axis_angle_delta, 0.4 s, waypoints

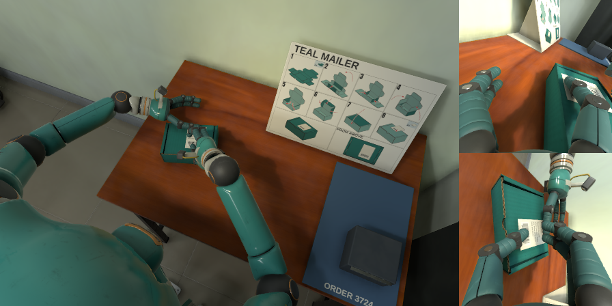R 479 147 851, 33 74 -59, 60 32 73, 20, tips 0 -20 145, 12 18 146, -12 18 147. L 579 224 807, 53 -80 -27, -77 -59 25, 104, tips 0 57 147, 12 -63 147, -12 -63 147. Base. Camera 173 -212 1644, 37 28 -89, 57 -82 -1

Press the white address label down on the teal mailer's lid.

right position: 3.7 1.2 0.2; rotation: -0.02 -0.06 1.00 0.4; gripper: 2.0; thumb: 0.0 0.0 0.0; index: 0.0 0.0 0.0; middle: 0.0 0.0 0.0
left position: -0.5 0.9 1.0; rotation: 0.67 -0.66 0.35 0.8; gripper: 10.9; thumb: 0.0 0.6 -0.1; index: 0.0 0.1 0.0; middle: 0.0 0.0 0.0
base: 0.0 0.0 0.0
